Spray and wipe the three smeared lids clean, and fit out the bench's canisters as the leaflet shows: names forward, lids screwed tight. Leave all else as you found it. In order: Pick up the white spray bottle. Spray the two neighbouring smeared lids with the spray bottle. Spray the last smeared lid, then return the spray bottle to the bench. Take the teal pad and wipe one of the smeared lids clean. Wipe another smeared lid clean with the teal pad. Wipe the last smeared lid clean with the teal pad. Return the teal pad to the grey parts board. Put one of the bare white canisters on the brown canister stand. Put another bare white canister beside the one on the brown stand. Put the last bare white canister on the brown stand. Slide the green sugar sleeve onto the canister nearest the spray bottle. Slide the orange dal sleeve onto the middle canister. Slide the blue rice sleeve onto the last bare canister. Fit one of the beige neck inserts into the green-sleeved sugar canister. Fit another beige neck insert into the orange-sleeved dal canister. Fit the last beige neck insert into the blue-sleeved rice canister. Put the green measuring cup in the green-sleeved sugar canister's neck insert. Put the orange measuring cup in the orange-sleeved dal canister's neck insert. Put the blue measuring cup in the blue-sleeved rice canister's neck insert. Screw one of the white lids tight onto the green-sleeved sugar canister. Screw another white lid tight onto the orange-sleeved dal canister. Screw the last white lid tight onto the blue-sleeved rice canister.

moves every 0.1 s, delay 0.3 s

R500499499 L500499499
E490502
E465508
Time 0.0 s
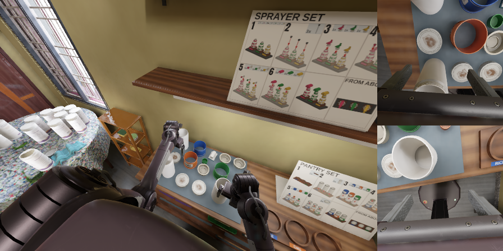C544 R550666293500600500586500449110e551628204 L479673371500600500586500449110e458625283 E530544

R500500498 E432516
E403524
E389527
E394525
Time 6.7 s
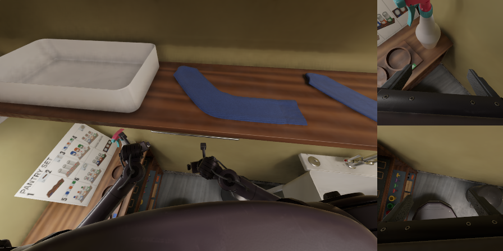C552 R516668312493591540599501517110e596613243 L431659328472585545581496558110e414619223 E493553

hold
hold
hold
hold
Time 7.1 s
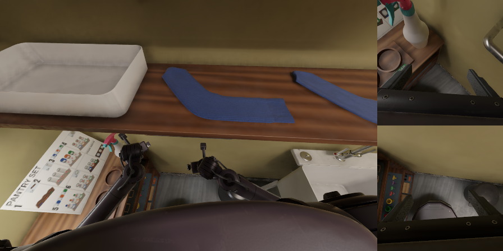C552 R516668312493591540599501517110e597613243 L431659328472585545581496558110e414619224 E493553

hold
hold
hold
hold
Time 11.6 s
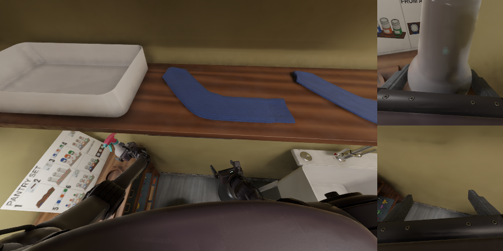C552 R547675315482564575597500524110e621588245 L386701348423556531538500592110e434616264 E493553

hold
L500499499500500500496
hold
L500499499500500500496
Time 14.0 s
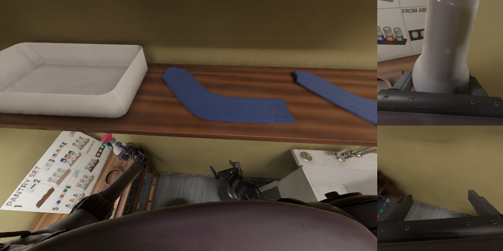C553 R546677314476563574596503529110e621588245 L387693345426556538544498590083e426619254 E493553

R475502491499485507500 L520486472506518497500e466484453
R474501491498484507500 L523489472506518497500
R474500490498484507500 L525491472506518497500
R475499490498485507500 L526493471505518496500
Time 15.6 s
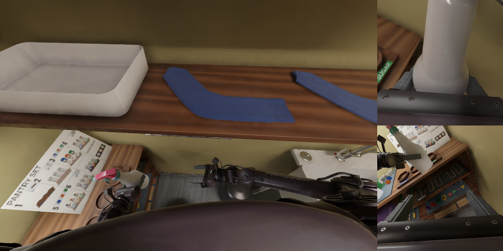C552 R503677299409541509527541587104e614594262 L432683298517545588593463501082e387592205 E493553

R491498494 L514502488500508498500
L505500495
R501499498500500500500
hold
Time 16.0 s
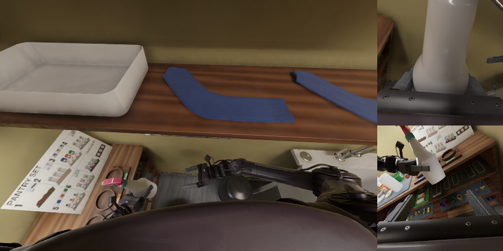C552 R495676296407535489508548587104e607599269 L443685289539541582588456481082e387591206 E493553

hold
hold
L500499501
R501500499
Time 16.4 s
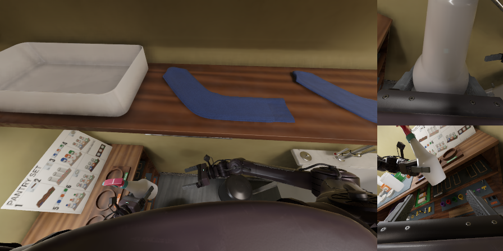C552 R495676295407535488507548587104e607599270 L444685289539541582588456480082e386591206 E493553

R501500499
hold
hold
B499500501
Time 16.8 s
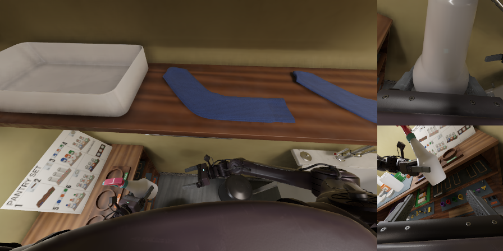C552 R495676295407535489508548587104e607599270 L444685289539541582588456480082e387591206 E493553

B493502510
B482504525
B470506541
B461508554
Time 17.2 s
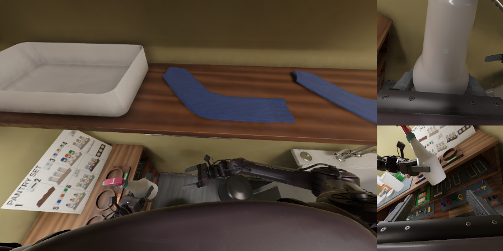C552 R495676295407535489508548587104e607599269 L444685289539542582588456480082e386591206 E493553

B454510563
B450510567
B450509567
B454508563
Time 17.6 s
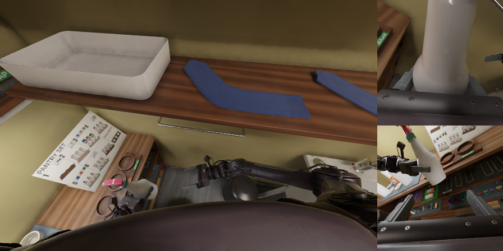C553 R495676294407535488507548587104e609598268 L444685287539542582588456480082e386591209 E493553

B461507555
B470506543
B480504529
B491503513
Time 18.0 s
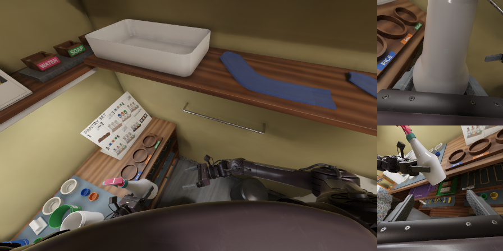C552 R496676296407536489508548587104e609599271 L444685290539541582588456480082e387592212 E493553

B495505509
B491513520
B483522538
B475530552
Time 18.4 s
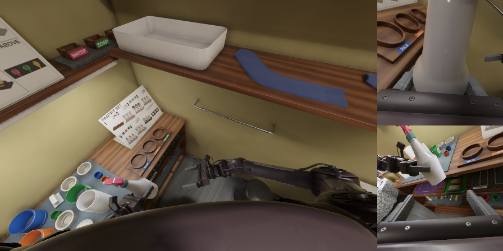C552 R495676296407535489508548587104e607599272 L444685290539541582588456480082e387592208 E493553

B469535561
B465538566
B465539568
L504498501 B468536564
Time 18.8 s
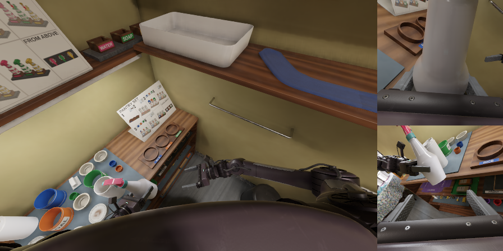C553 R494676294407535488507548587104e609599267 L443685287539542582588456480082e387591208 E493553

B473531556
B479524544
B486517530
B493508514
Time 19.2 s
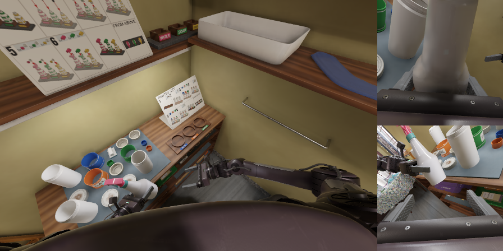C552 R496676296407536489508548587104e611599270 L445685289539541582588456480082e389591211 E493553

hold
hold
hold
hold
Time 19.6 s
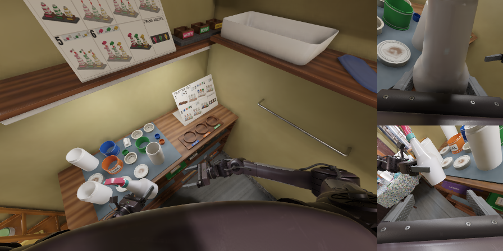C552 R496676296407536489508548587104e608599271 L445685290539541582588456480082e388592207 E493553

hold
hold
hold
hold
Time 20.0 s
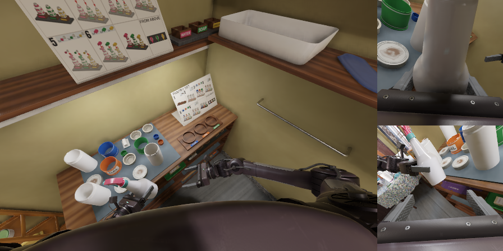C552 R495676295407535489507548587104e606599269 L444685289539542582588456480082e386591205 E493553

hold
R493498495498494502500 L514502490500507498500
R484497490496489504500 L526505479501514495500
R480496488495486504500 L531507474501516494500
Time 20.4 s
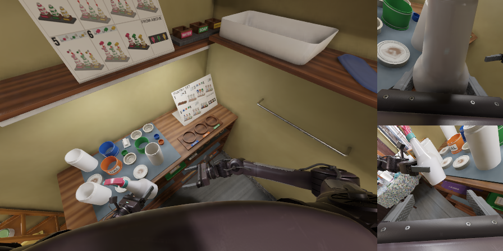C552 R495676295407535489508548587104e607599270 L444685289539541582588456480082e387591206 E493553

R479496488494485504500 L532508474500517494500
R479496488494485504500 L534509474500518494500
R480496488494485504500 L535509475500518494500
R481497488494485504500 L534509475499518494500
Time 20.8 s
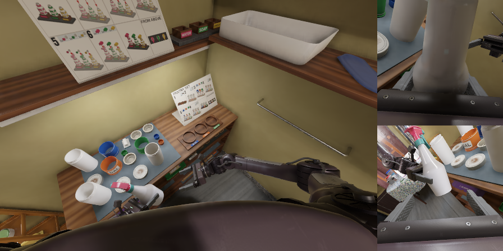C552 R488675292409529471491553584104e600601276 L455688280557538573579451464082e387593207 E493553

R481497488493485503500 L534509475499518494500
R481498488493485503500 L534510476499518495500
R482499488493485503500 L533511476498518495500
R484502489494486502500 L530511478498517495500
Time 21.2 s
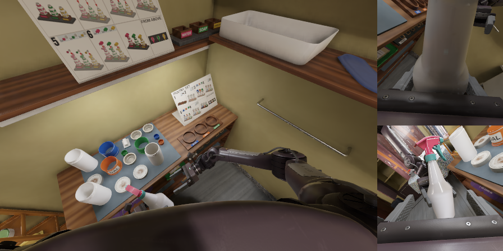C552 R479674287416520449469560574104e585604287 L470692269578532554561444445082e389597211 E493553

R488504492495488502500 L527509481498514496500
R494502495497493501500 L517505489499509498500
hold
hold
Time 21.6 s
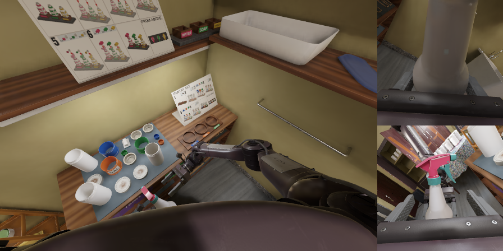C552 R472674282429510430452565558104e563603296 L483697260591526531540438433082e393604219 E493553

hold
L501499499
hold
R496500495
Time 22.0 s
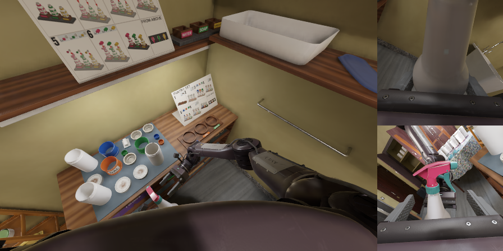C552 R471675282432509427449566555104e554602297 L486698258593525526536437431082e395606222 E493553

R489501487
R484501480
R483502478
R483502479
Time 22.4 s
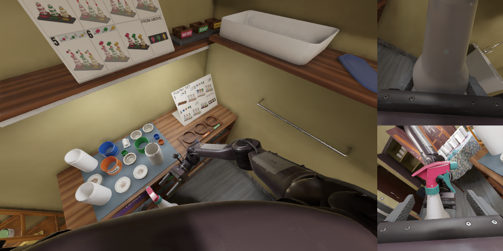C552 R469675280432509427449566556104e554602296 L486698258593525526536437431082e395606222 E493553

R483501480 L501499499
R487501486501500500460
R494501493501499500460
R500500498500500500460
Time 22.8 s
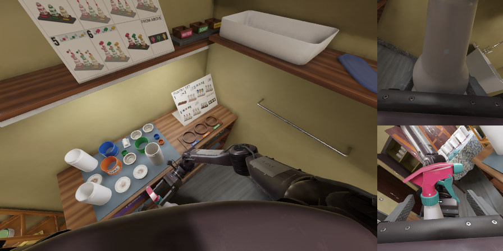C552 R461676272432509427449566555104e551605293 L486698258593525526536437431082e395606222 E493553

R503498499500500500460
R505497497500500500463
R504496497
R504497498
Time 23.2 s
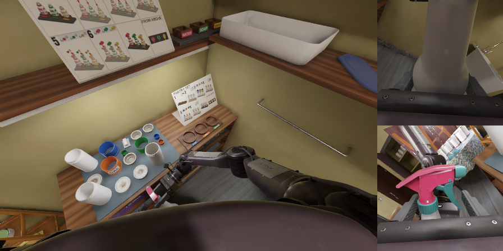C552 R459676269432509427449566555077e549607291 L486698258593525526536437431082e395606222 E493553

R504498498
R503498497
R502499498500500500493
R500501500500500500532
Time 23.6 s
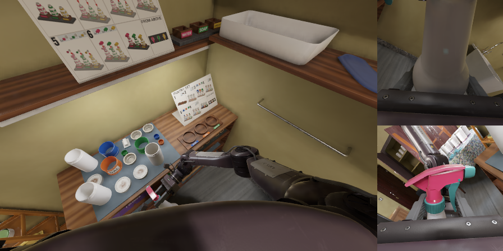C552 R459675268432509427449566556052e552607292 L486698258593525526536436432082e395606222 E493553

R498504503
R498505504
hold
hold
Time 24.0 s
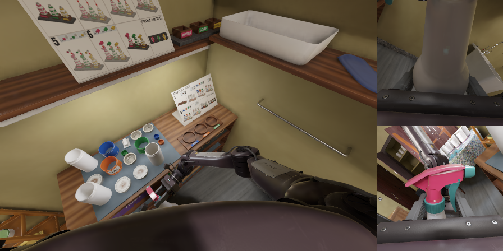C552 R459675268432509427449565556052e553607292 L486698258593525526536436432082e395606222 E493553

R501502501501500500500
R502501500501500500494
hold
R502498498501500500469
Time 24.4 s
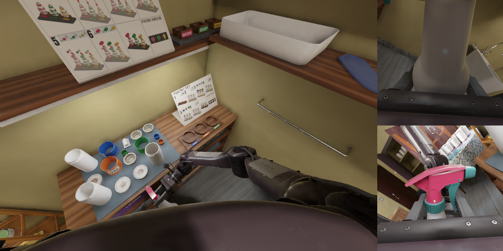C552 R459676269432509427449566555053e550607291 L486699258593525526536435433082e396606222 E493553

R503496497
R503496497
R503496495
R503498497
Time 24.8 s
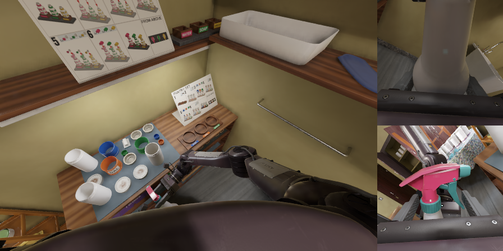C552 R459676269432510427449566556082e551607292 L486698258593525526536437431082e395606222 E493553

R503499498
R500501499499500500540
R498504502499500500540
R498505501499500500534
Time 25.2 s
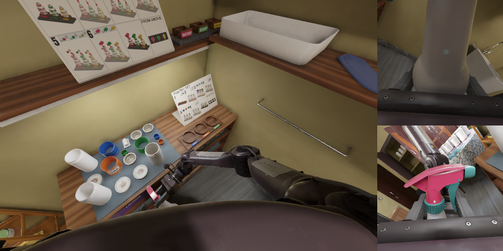C552 R460674268432510427449566556053e553607292 L486698258593525526536437432082e395606222 E493553

hold
hold
hold
R495501494501501500500 L496501494500500499500
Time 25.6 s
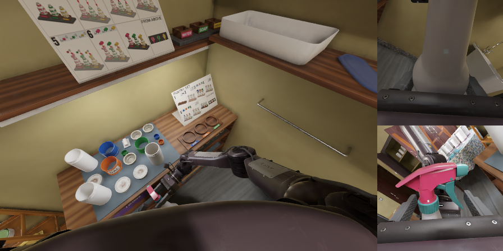C552 R459676269432509427449566555093e550607291 L486698258593525526536437431082e395606222 E493553

R484506486502501499500 L485504486501501498500
R473505477502502498500 L473504476502502498500
R465500470502503497500 L465500469502503498500
R462497466502503497500 L462495465502503498500
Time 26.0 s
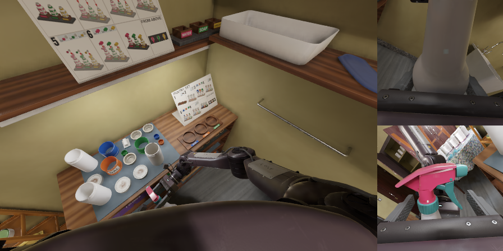C552 R457677267432510428450566556104e549607291 L484699256593524526535437431082e395606222 E493553

R461495466502503498500 L462493464502503498500
R466495469502503498500 L467494467502503497500
R473497475502502498500 L473496474
R482499484501502499460 L483498482501501499500
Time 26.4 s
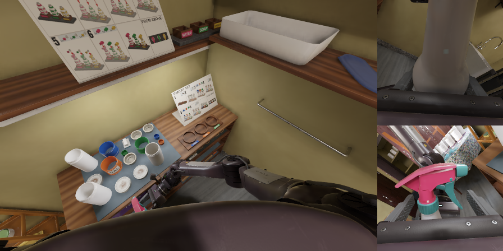C552 R441677255429514431455566560104e545611285 L469698243595520523531438428082e392602219 E493553

R492500494501501500460 L493499492
R500500498500500500460
R503498498500500500500
R504496496500500500460
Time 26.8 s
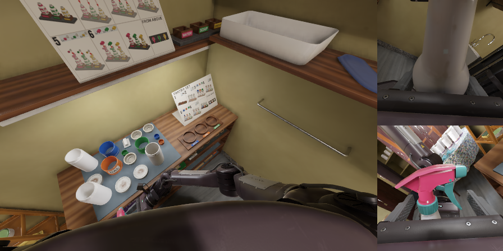C552 R430677246428517433458566562104e539614279 L458697234596517521527439426082e390599218 E493553

R503496496500500500467
R503497497
R503496496
hold
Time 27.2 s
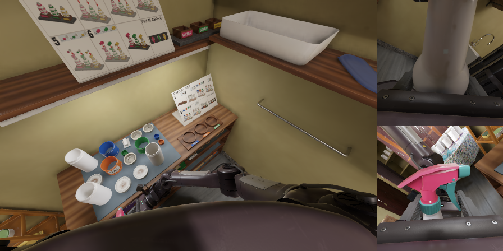C552 R430676245428517433458566562066e540614278 L458697234596517521527438426082e389599217 E493553

R502498498
R501501501500500500531
R498504504
R498506505
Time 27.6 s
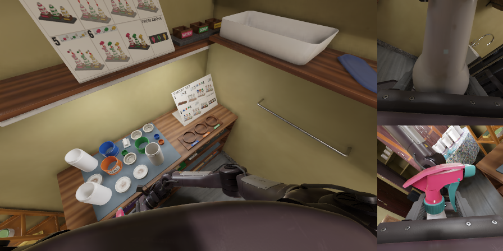C552 R431675244428517433458566562053e542615278 L458697234596517521527438426082e389599218 E493553

hold
hold
L502498499502500501500
R501499498500500500468
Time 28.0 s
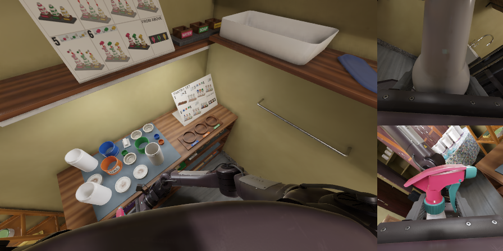C552 R430676245428517433457566562053e539614278 L458698234596517520527437427082e390599218 E493553

R501498498
R502497497 L500499500500500500506
R503497497
R503496497
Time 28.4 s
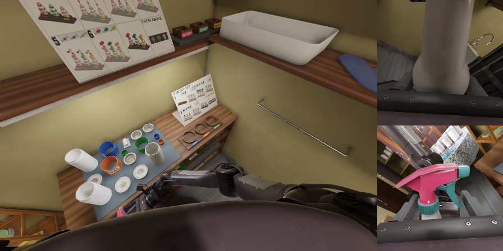C552 R430676246428517433458566562084e539614278 L458697234596517521527439426082e389599218 E493553

R504495494
hold
R502499498
R500501500500500500540
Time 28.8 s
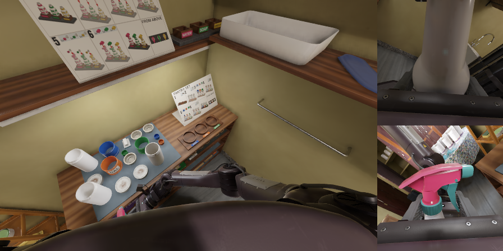C552 R431675244428517433458566562055e541614278 L458697234596517521527438426082e389599217 E493553

R498504503500500500540
R498505504500500500540
R499504503500500500540
R501502500500500500540
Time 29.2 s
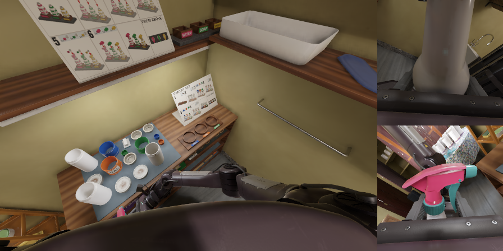C552 R431675245428517433458566562053e541614278 L458697234596517521527438426081e389599218 E493553

R501500498500501500526 L500499499
hold
hold
R501499500
